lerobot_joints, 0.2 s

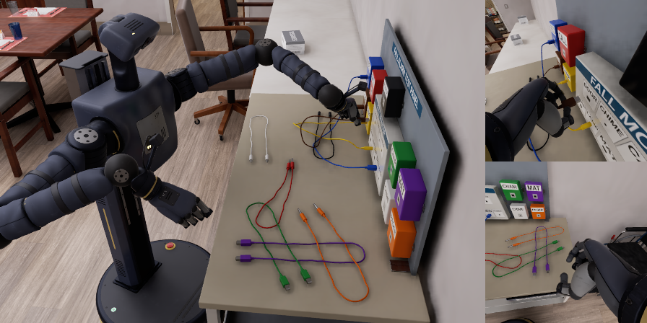R joints 73 86 -52 131 -90 63 -118, 441 -250 223, 3 50 -86, 100 -7 0, 14, tips 18 26 107, 18 67 108, 6 43 75, -10 40 67, -21 39 59. L joints 110 47 -120 79 59 -91 150, 651 473 147, 48 19 -86, 30 -95 -4, 3, tips 19 -36 106, 18 -63 108, 6 -45 63, -10 -43 56, -22 -42 51. Torso joints 591. Base. Camera 950 -910 941, -40 72 -57, 88 47 -4
{"right_j1.pos": 72.9, "right_j2.pos": 85.9, "right_j3.pos": -51.6, "right_j4.pos": 130.9, "right_j5.pos": -90.3, "right_j6.pos": 62.6, "right_j7.pos": -117.6, "right_grip.pos": 15, "right_thumb_x.pos": 17.5, "right_thumb_y.pos": 26.1, "right_thumb_z.pos": 106.6, "right_index_x.pos": 17.6, "right_index_y.pos": 67.4, "right_index_z.pos": 107.8, "right_middle_x.pos": 6.1, "right_middle_y.pos": 43.4, "right_middle_z.pos": 74.5, "right_ring_x.pos": -9.9, "right_ring_y.pos": 40.0, "right_ring_z.pos": 66.6, "right_little_x.pos": -21.3, "right_little_y.pos": 39.0, "right_little_z.pos": 59.2, "left_j1.pos": 110.0, "left_j2.pos": 47.0, "left_j3.pos": -120.4, "left_j4.pos": 79.5, "left_j5.pos": 59.0, "left_j6.pos": -90.6, "left_j7.pos": 149.9, "left_grip.pos": 3, "left_thumb_x.pos": 19.1, "left_thumb_y.pos": -36.0, "left_thumb_z.pos": 106.2, "left_index_x.pos": 17.6, "left_index_y.pos": -63.1, "left_index_z.pos": 108.4, "left_middle_x.pos": 6.1, "left_middle_y.pos": -45.1, "left_middle_z.pos": 62.5, "left_ring_x.pos": -10.4, "left_ring_y.pos": -43.0, "left_ring_z.pos": 56.1, "left_little_x.pos": -22.0, "left_little_y.pos": -41.5, "left_little_z.pos": 51.0, "t1.pos": 591.0, "forward.pos": 0.0, "left.pos": 0.0, "turn_left.pos": 0.0}

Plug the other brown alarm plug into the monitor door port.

{"right_j1.pos": 72.8, "right_j2.pos": 86.0, "right_j3.pos": -51.7, "right_j4.pos": 130.8, "right_j5.pos": -90.3, "right_j6.pos": 62.4, "right_j7.pos": -117.8, "right_grip.pos": 15, "right_thumb_x.pos": 17.5, "right_thumb_y.pos": 25.9, "right_thumb_z.pos": 106.7, "right_index_x.pos": 17.6, "right_index_y.pos": 67.5, "right_index_z.pos": 107.9, "right_middle_x.pos": 6.1, "right_middle_y.pos": 43.5, "right_middle_z.pos": 74.7, "right_ring_x.pos": -9.9, "right_ring_y.pos": 40.1, "right_ring_z.pos": 66.8, "right_little_x.pos": -21.1, "right_little_y.pos": 39.0, "right_little_z.pos": 59.0, "left_j1.pos": 108.9, "left_j2.pos": 46.3, "left_j3.pos": -120.5, "left_j4.pos": 78.0, "left_j5.pos": 58.7, "left_j6.pos": -89.4, "left_j7.pos": 149.8, "left_grip.pos": 0, "left_thumb_x.pos": 23.1, "left_thumb_y.pos": -64.0, "left_thumb_z.pos": 83.2, "left_index_x.pos": 26.6, "left_index_y.pos": -29.1, "left_index_z.pos": 80.4, "left_middle_x.pos": 6.2, "left_middle_y.pos": -45.2, "left_middle_z.pos": 62.4, "left_ring_x.pos": -10.8, "left_ring_y.pos": -42.6, "left_ring_z.pos": 55.6, "left_little_x.pos": -21.3, "left_little_y.pos": -40.6, "left_little_z.pos": 51.6, "t1.pos": 591.2, "forward.pos": 0.0, "left.pos": 0.0, "turn_left.pos": 0.0}
